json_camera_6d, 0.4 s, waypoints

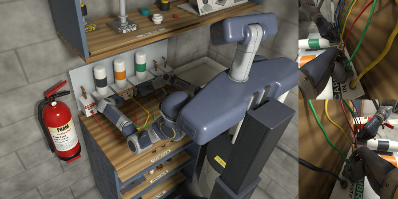R -61 -38 1544, -45 15 88, -79 39 -47, 2, tips 23 34 107, 19 57 106, 7 44 64, -10 41 57, -21 41 52. L -221 34 1456, -41 14 90, -83 35 -43, 1, tips 21 -34 107, 19 -57 106, 7 -43 65, -10 -41 57, -22 -41 52. Base. Camera 1040, 1 -76 -65
{"right": {"position": [-0.061, -0.038, 1.544], "rotation": [0.414, 0.909, 0.054, -0.792, 0.388, -0.472], "gripper": 0.002, "thumb": [0.023, 0.034, 0.107], "index": [0.019, 0.057, 0.106], "middle": [0.007, 0.044, 0.064], "ring": [-0.010, 0.041, 0.057], "little": [-0.021, 0.041, 0.052]}, "left": {"position": [-0.221, 0.034, 1.456], "rotation": [0.378, 0.925, 0.034, -0.829, 0.354, -0.433], "gripper": 0.001, "thumb": [0.021, -0.034, 0.107], "index": [0.019, -0.057, 0.106], "middle": [0.007, -0.043, 0.065], "ring": [-0.010, -0.041, 0.057], "little": [-0.022, -0.041, 0.052]}, "base": [0.000, 0.000, 0.000]}

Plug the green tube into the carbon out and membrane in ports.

{"right": {"position": [-0.066, -0.045, 1.551], "rotation": [0.406, 0.912, 0.060, -0.795, 0.385, -0.469], "gripper": 0.000, "thumb": [0.021, 0.056, 0.092], "index": [0.023, 0.038, 0.094], "middle": [0.007, 0.045, 0.063], "ring": [-0.011, 0.042, 0.056], "little": [-0.021, 0.041, 0.051]}, "left": {"position": [-0.227, 0.029, 1.460], "rotation": [0.378, 0.925, 0.041, -0.826, 0.357, -0.436], "gripper": 0.000, "thumb": [0.020, -0.057, 0.092], "index": [0.023, -0.037, 0.094], "middle": [0.007, -0.044, 0.063], "ring": [-0.011, -0.043, 0.056], "little": [-0.021, -0.041, 0.052]}, "base": [0.000, 0.000, 0.000]}
